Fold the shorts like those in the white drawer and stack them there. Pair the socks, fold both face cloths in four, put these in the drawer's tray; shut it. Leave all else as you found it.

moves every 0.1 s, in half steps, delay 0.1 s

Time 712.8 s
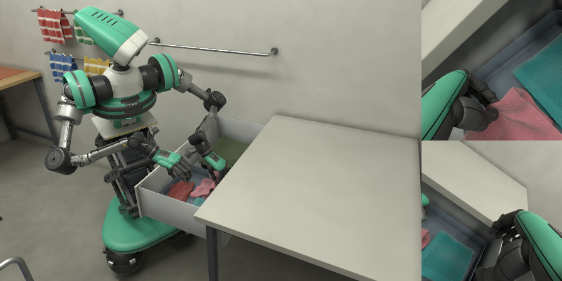C529 R467677507530595504590473467060t515510625i521584626m504584625r488585621l472586609e350664514 L503717544499600499414500551002t512459623i521443626m503441626r488448622l472448609e501660641

L515512493500516500500
L515512493500514498500
L515514493497512496500r500501500
L517514492497512495500
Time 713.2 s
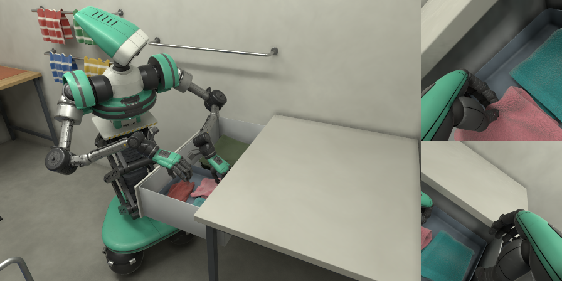C529 R467677507530595504590473467060t515510625i521584626m504584625r488585621l472586609e350664514 L506719543500600499420501559002t512459623i521443626m503441626r488449622l472448609e502659642

L517516494497512495500
L517516492497510495500
L515516493497510495500
L517516492497512495500
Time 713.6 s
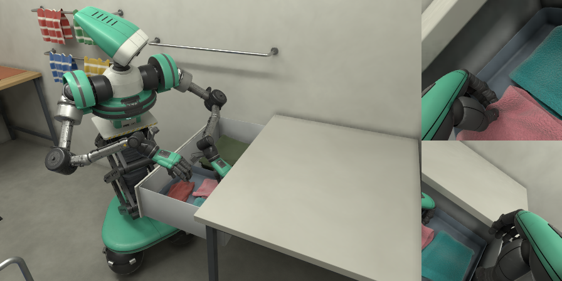C529 R467677507530595504590473467060t515510625i521584626m504584625r488585621l472586609e350664514 L510723541504600496425505566002t513459623i521442626m503441626r488449622l472448609e502658642

L517518494495512495500
L515514495495508495500
L511510496497506496500
L505506497
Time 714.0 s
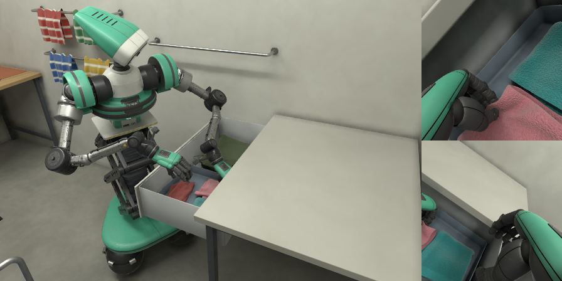C529 R467677507530595504590473467060t515510625i521584626m504584625r488585621l472586609e350664514 L513726539507600493430510571002t513459623i521442626m503441626r488449622l472448609e502659643

L502502498
L500500500500500498500
L500498500
hold
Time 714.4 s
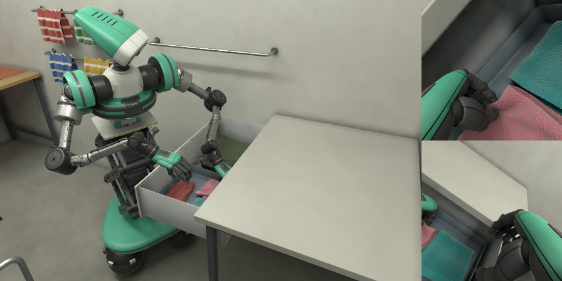C529 R467677507530595504590473467060t515510625i521584626m504584625r488585621l472586609e350664514 L514727539508599493431511572002t513458623i521442626m503441626r488449622l472448609e502659643

hold
Lt503489497m501506498l500499500
L500498500498500500500t503496499i500506498m501503498r500497500l500496501
L502496500t502508501i500496499m501496499r500488500l501492500
L502496500498500498500t502506501i500500499m500501499r500493500l500493500
Lt502511500i499494499m500496499r500491500l500492500
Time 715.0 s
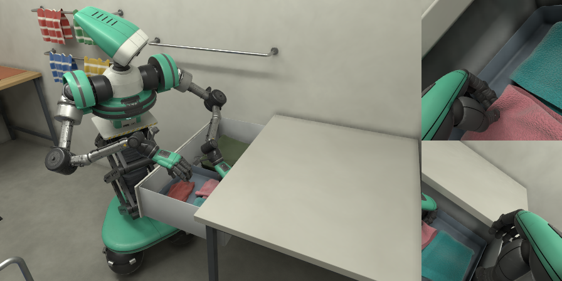C529 R467677507530595504590473467060t515510625i521584626m504584625r488585621l472586609e350664514 L514726539508599492431512572009t514464624i521440625m504439626r488441622l473441609e502659643

L500498500498502498500t501505500i500498500m500499500r500498500l500495500
L500496500495500497500t500508500i500493500m500493500r500493500l500492500
L500496500t500502500i500498500m500497500r500497500l500496500
L500498500498500498500t500507500i500493500m500493500r500492500l500492500
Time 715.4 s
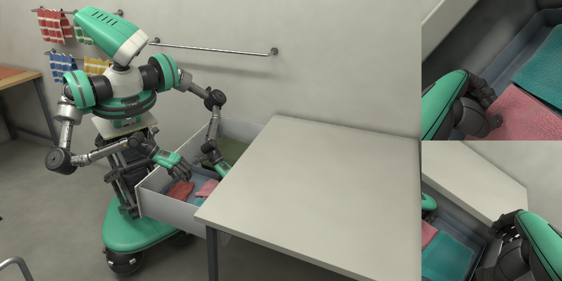C529 R467677507530595504590473467060t515510625i521584626m504584625r488585621l472586609e350664514 L514726539510599490431514571020t515471624i521436625m504436625r488436622l473434609e502659644

L502498500t500502500i500498500m500498500r500497500l500497500
L500498500497500496500t500507500i500493500m500493500r500493500l500493500
L500496500t500502500i500498500m500498500r500498500l500498500
L500498502498500498500t500507500i500493500m500493500r500493500l500493500e504494501
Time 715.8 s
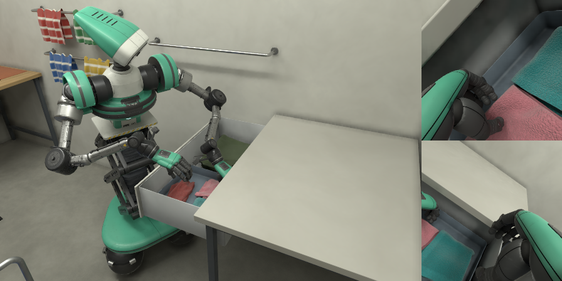C529 R467677507530595504590473467060t515510625i521584626m504584625r488585621l472586609e350664514 L514726539511599488432516571031t515476624i521430625m504430625r487429622l473427609e502659644

L502496500498500498500t500503500i500498500m500498500r500498500l500498500
L500498500498500498500t500507500i500493500m500493500r500493500l500493500
L500498500498500498500t500507500i500493500m500494500r500494500l500494500
Li500494500
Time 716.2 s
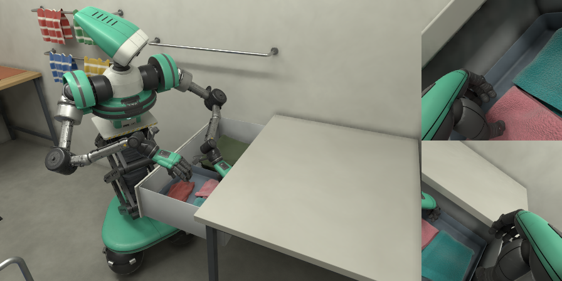C529 R467677507530595504590473467060t515510625i521584626m504584625r488585621l472586609e350664514 L515725538512598486432518571043t515482624i521424625m504424625r487423622l473421609e502658644

hold
Lm500499500
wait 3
L493492504500500498500
L488484509497500495500
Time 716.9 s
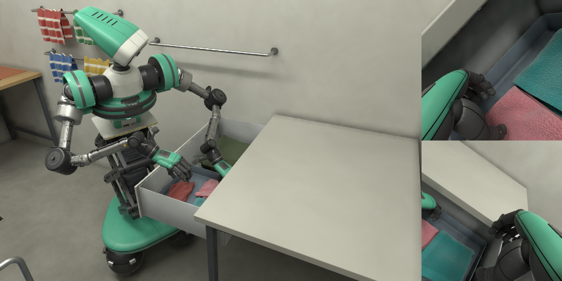C529 R467677507530595504590473467060t515510625i521584626m504584625r488585621l472586609e350664514 L515725538513598486432519571052t515487624i521420625m504420625r487420622l473418609e502658645

L482478512494500493500
L476474513495500495500
L472472512497502496500
L472472512
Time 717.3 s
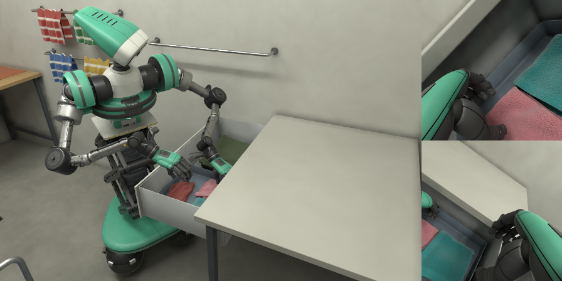C529 R467677507530595504590473467060t515510625i521584626m504584625r488585621l472586609e350664514 L511721541517597483433524570052t515487624i521420625m504420625r487420622l473418609e502657648

L474472512500502500500
L474472512500504502500
L476470511
L477470509500504500500
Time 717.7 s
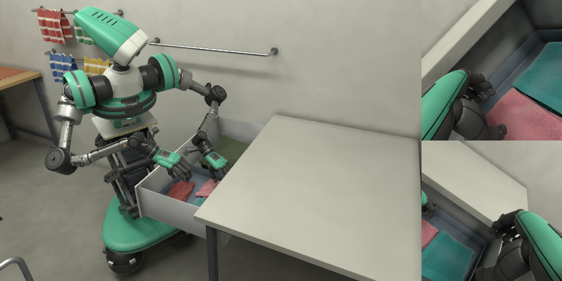C529 R467677507530595504590473467060t515510625i521584626m504584625r488585621l472586609e350664514 L506715543517597482435524572052t515487624i521420625m504420625r487420622l473418609e503655651

L481468506502504502500
L483466506505504503500
L484466503505504503500
L486464503503506504500
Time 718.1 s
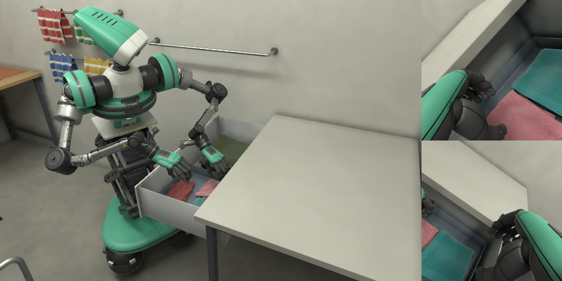C529 R467677507530595504590473467060t515510625i521584626m504584625r488585621l472586609e350664514 L501708545515597483436523574052t515487624i521420625m504420625r487420622l473418609e504653652

L488462502503506504500
L486462501505506503500
L488462500505504503500e511482496
L490460500505504503500
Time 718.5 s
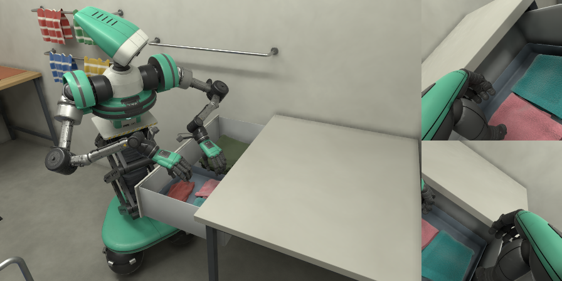C529 R467677507530595504590473467060t515510625i521584626m504584625r488585621l472586609e350664514 L498700545512598485439519577052t515487624i521420625m504420625r487420622l473418609e506650652

L492460500505506503500
L491460498505506503500
L493464497503504504500
L495474497503502504500
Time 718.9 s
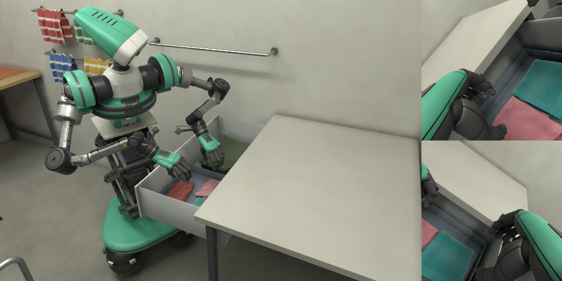C529 R467677507530595504590473467060t515510625i521584626m504584625r488585621l472586609e350664515 L496692545510599488441515580052t515487624i521420625m504420625r487420622l473418609e508646651

L500486498
hold
hold
L495506503500498502500t500498500i500503500m500502500r500502500l500502500
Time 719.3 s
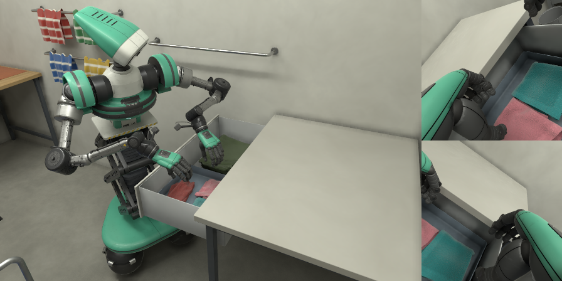C529 R467677507530595504590473467060t515510625i521584626m504584625r488585621l472586609e350664515 L495688545508599489442514580052t515487624i521420625m504420625r487420622l473418609e508645650

L489512506503494504500t501492500i500504500r500506500l500506500
L484520510505492505500t500498500i500502500m500502500r500502500l500501500
L482526512507490505500t500496500i500505500m500505500r500505500l500504500
L482530512507488505500t500496500m500505500r500506500l500504500
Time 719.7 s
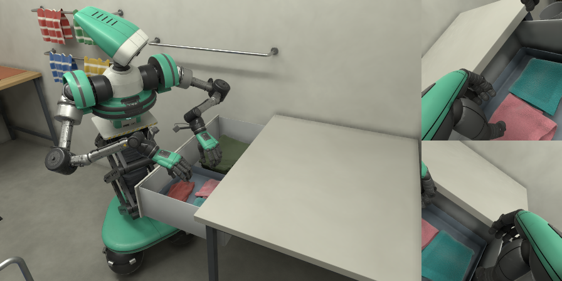C529 R467677507530595504590473467060t515510625i521584626m504584625r488585621l472586609e350664515 L492693547505600493437509577044t515482624i521423625m504423625r487424622l473421609e507648649

L482530512508486507500t500493500i500507500m500507500r500508500l500506500
L482532512508486507500t500490500i500510500m500510500l500510500
L484532510508488507500t500493498i500504499m500503499r500504500l500505500
L486532509505490505500t500501500i500501500m500502500r500503500l499500500
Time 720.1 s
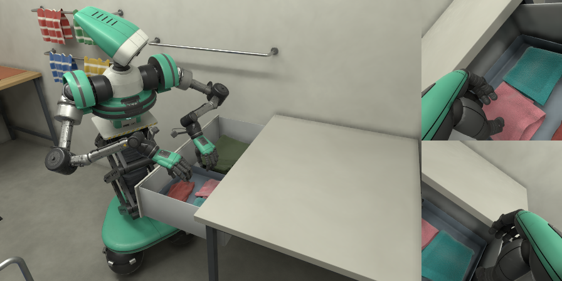C529 R467677507530595504590473467060t515510625i521584626m504584625r488585621l472586609e350664515 L489699549502600498430503572027t515474624i521433625m504432626r487431622l473430609e506652647

L486532509505492505500t500498500i500503500m500505500r500506500l500503500
L486534511505494503500t500494501i500506501m500504500r500506500l500505500
L488534509503494504500t500490500m500505500r500506500e495508497
L489534508503494504500t500496500i500505500m500505500r500505500l500506500
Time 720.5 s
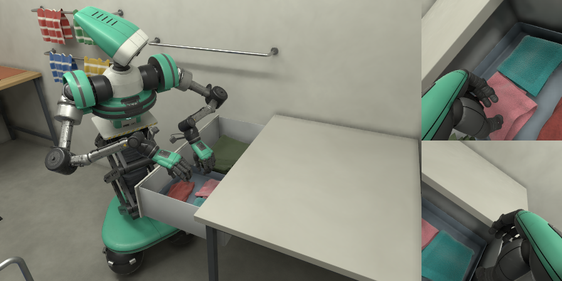C529 R467677507530595504590473467060t515510625i521584626m504584625r488585621l472586609e350664515 L486706551498600501426498568018t515470624i521437626m504436625r487438622l473434609e504655646

L489534508503494504500t500496500i500506500m500505500r500505500l500506500
L489534506503494504500t500497500i500506500m500505500l500506500
L491536506503494505500i500506500m500505500r500505500l500506500
L493536506505494503500t500496500i500506500m500505500r500506500l500506500
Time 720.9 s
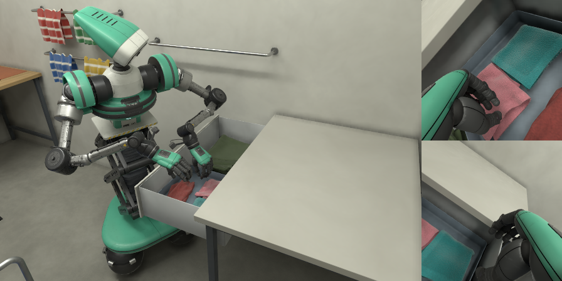C529 R467677507530595504590473467060t515510625i521584626m504584625r488585621l472586609e350664514 L484713553495600503424494564007t515464624i521443626m504442625r487443622l473441610e502658646

L495536503503496504500t499496500i500506500m500505500l500505500
L496536501500498502500t499496500m500505500
L496536501t500496500
L496538503t501493498i499505498m500502499
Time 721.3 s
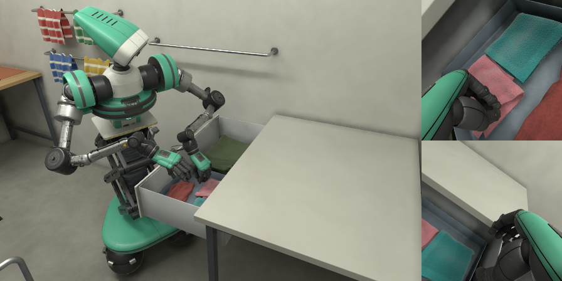C529 R467677507530595504590473467060t515510625i521584626m504584625r488585621l472586609e350664514 L483722553493600505422491562000t515460624i521449626m504448626r487449622l473446610e500661645

L496536503t503479491i499512495m501506497
L498530500t503475488i499514493m501507496
L500522500t502484494i499510496m500504499
L500512502t501495498i497504498m500501500
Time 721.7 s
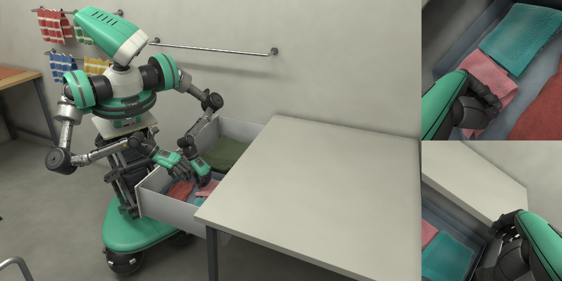C529 R467677507530595504590473467060t515510625i521584626m504584625r488585621l472586609e350664514 L482729554493600505422492562000t515454622i524451625m504451624r487449622l473447610e498663645

Lt501494498i496507498m500502499r500504500l500504500
L500500500t504478489i497517492m501507496
Lt507463477i496526487m501511494
Lt508462476i497526486m501511494
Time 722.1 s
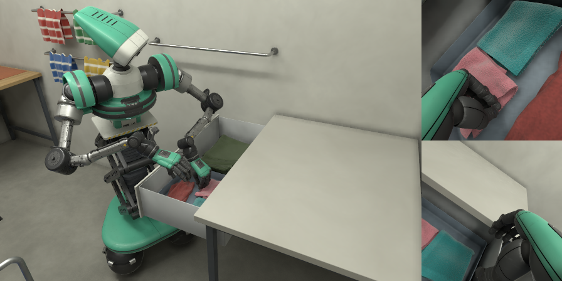C529 R467677507530595504590473467060t515510625i521584626m504584625r488585621l472586609e350664515 L482730554493600505422492562000t513453622i521450625m504450625r487452622l473450610e498664645

Lt508464476i497526486m501511493
Lm501513493
Li496524486
hold
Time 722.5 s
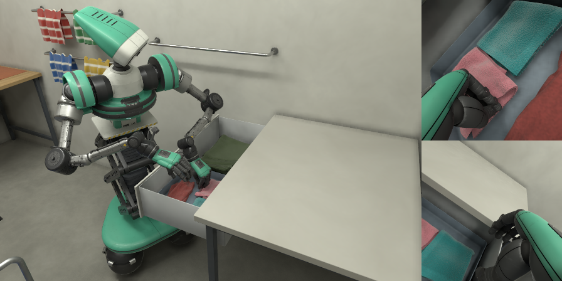C529 R467677507530595504590473467060t515510625i521584626m504584625r488585621l472586609e350664514 L482730554493600505422492562000t513451621i522452625m504449625r487453622l473451610e497664645

Lt508466477
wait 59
L502502500
L502506500
L502508498
L502508498502498500500
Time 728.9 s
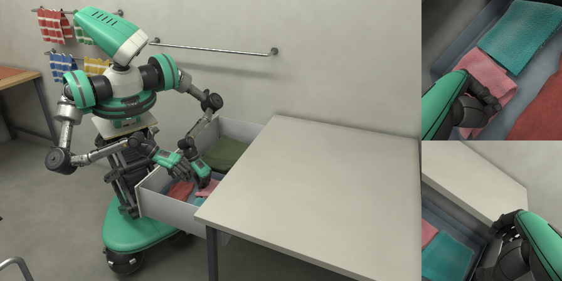C529 R467677507530595504590473467060t515510625i521584626m504584625r488585621l472586609e350664515 L482731554493600505422492562000t513451621i522453624m505449626r487453622l473451610e497664645

L502504500
hold
hold
hold
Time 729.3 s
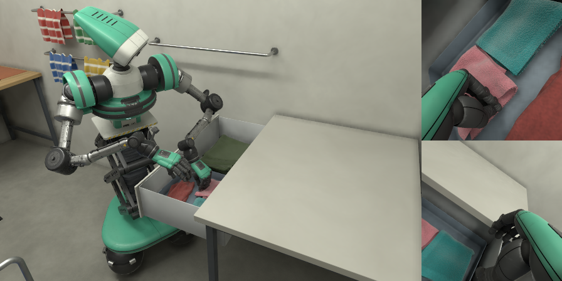C529 R467677507530595504590473467060t515510625i521584626m504584625r488585621l472586609e350664514 L483732554493600506421491561000t513451621i522453624m505449626r487453622l473451610e497664645

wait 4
L500502500
hold
L498502500
L498502500
L500504500
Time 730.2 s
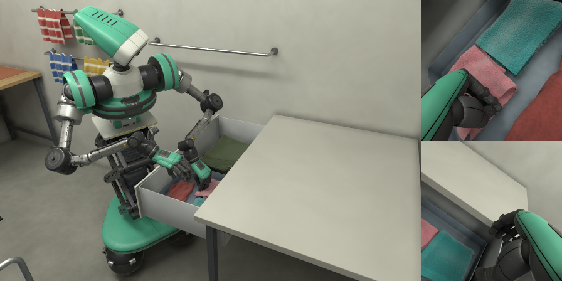C529 R467677507530595504590473467060t515510625i521584626m504584625r488585621l472586609e350664515 L483732553493600506421491561000t513451621i522453624m505449626r487453622l473451610e497665645

L500504500
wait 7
L502502500
L504502499
L506502499i496523487
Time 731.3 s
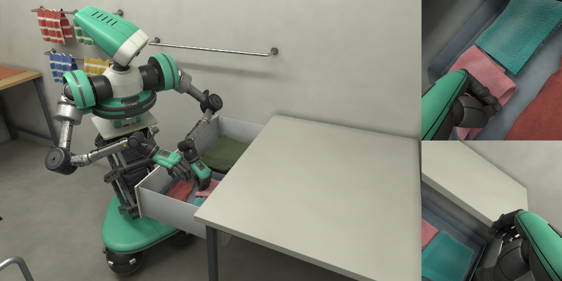C529 R467677507530595504590473467060t515510625i521584626m504584625r488585621l472586609e350664515 L483732553493600506421491561000t513451621i522453624m505449625r487453622l473451610e497665645

L507502496
L509502496
L509502496
L509502496500502500500
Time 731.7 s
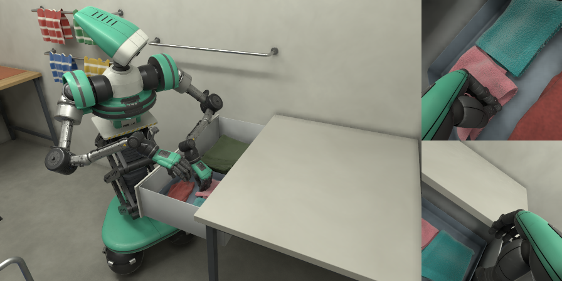C529 R467677507530595504590473467060t515510625i521584626m504584625r488585621l472586609e350664514 L484732553493600506421491561000t513451622i522453625m505449625r487453622l473451610e497665644

L509502496
L510502498
L508502498
L508502498
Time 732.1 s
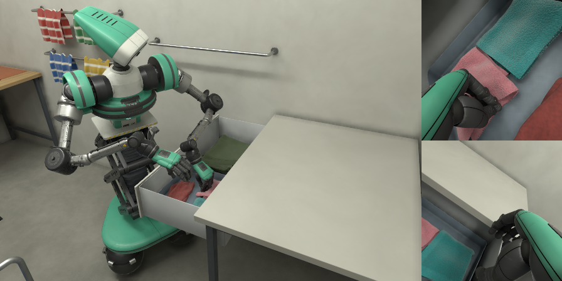C529 R467677507530595504590473467060t515510625i521584626m504584625r488585621l472586609e350664514 L486732552493600506422491562000t513451622i522453625m505449625r487453622l473451610e497664644

hold
L504502499
hold
hold
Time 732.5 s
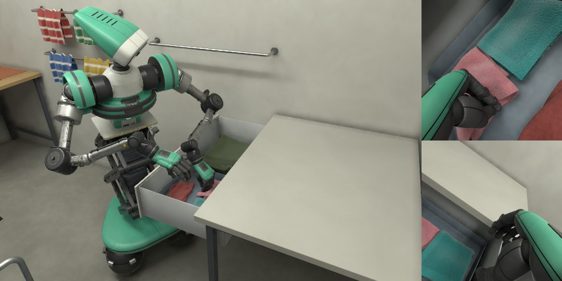C529 R467677507530595504590473467060t515510625i521584626m504584625r488585621l472586609e350664515 L487732552493600506422491562000t513451622i522453625m505449625r487453622l473451610e497664644

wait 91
L498492500
L498484500498500500500
L498476500
L500472502498498498500
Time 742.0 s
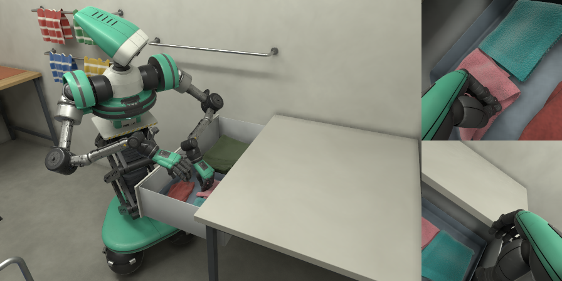C529 R467678507530595504590473467060t515510625i521584626m504584625r488585621l472586609e350664514 L486730552493600505422492562000t513451621i522453625m505449626r487453622l473451610e498664644

L506472499495498495500
L511478496492496491500
L520482490492496489500
L528484486492496489500t503494498i499504498m499504498r500496500l500498500
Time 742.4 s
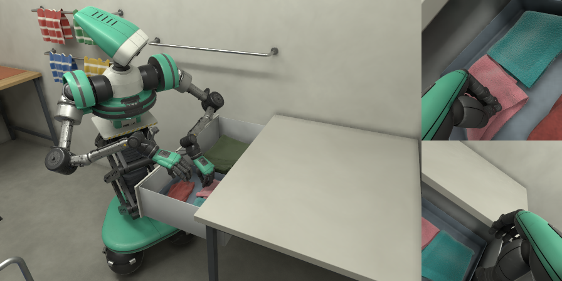C529 R467677507530595504590473467060t515510625i521584626m504584625r488585621l472586609e350664514 L489725551499600500420499560000t513451621i522453625m505449626r487453622l473451610e499662646

L533486483490498490500t502497498i500502499m498503499l500497500
L535488482490498490500t502490495i500506498m499504498
L535490482492496489500t502491495i499507497
L533494483492496489500t501494497i499505499m500503499
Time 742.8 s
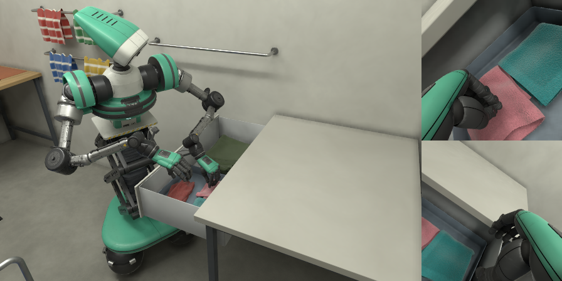C529 R467677507530595504590473467060t515510625i521584626m504584625r488585621l472586609e350664514 L497722547506600493419509558000t513452621i524452625m503449626r487449622l473448610e499662645

L533498483489498488500t500503500i499499500m499500500
L534500485489498488500t500503500
L534502485490496490500i500499500e503498493
L535504482490496490500t501501500i501498501m501500500
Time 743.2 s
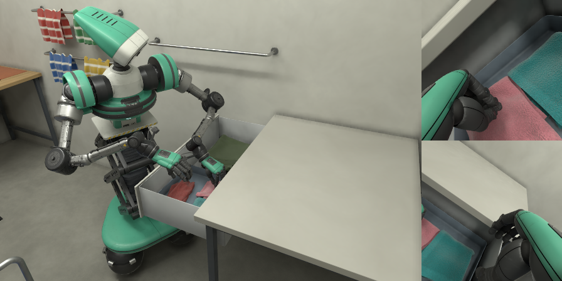C529 R467677507530595504590473467060t515510625i521584626m504584625r488585621l472586609e350664514 L503722543514598487419518556000t512456622i522452625m502449626r487449622l473448610e499662645

L535508482492498489500t501500500i501497501
L531508483492498489500
L528508486490496490500
L522512489490496490500
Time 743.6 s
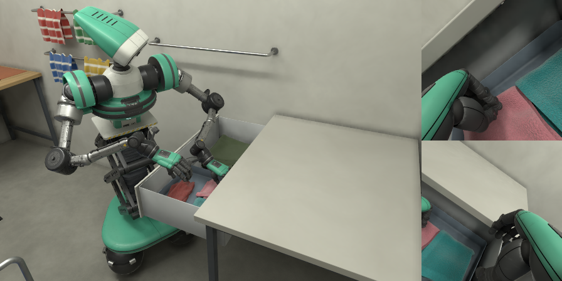C529 R467677507530595504590473467060t515510625i521584626m504584625r488585621l472586609e350664515 L511723539521596481420528553000t512456621i523451625m503449626r487449622l473448610e499663643

L515518495492498491500
L507522496
L504524497498500498500t501493498i499506498m500503499r500504500l500504500
L502522500t504477489i498515493m501508496
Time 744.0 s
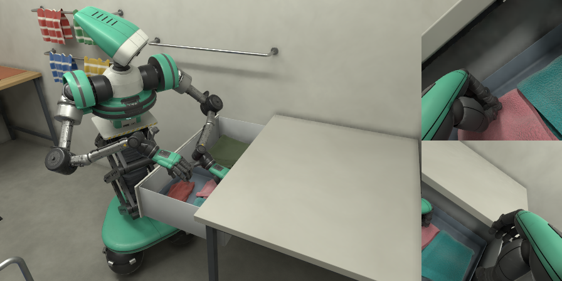C529 R467677507530595504590473467060t515510625i521584626m504584625r488585621l472586609e350664515 L514728538526594477420534550000t512455621i523452625m503449626r487449622l473448610e496666642

Lt507464478i496522488m502512493
Lt508464477i498523487m502513493
L500502500m502514492
Lt510466478
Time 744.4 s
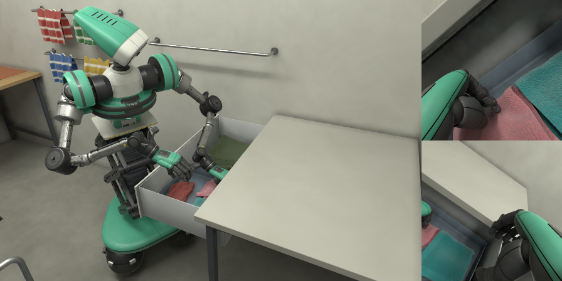C529 R467677507530595504590473467060t515510625i521584626m504584625r488585621l472586609e350664515 L514729538526594477420534550000t511451620i520456623m506447627r487452622l473452610e496666642

hold
Lt509467479i497521488m495517491
hold
L500502500
Lm496518490
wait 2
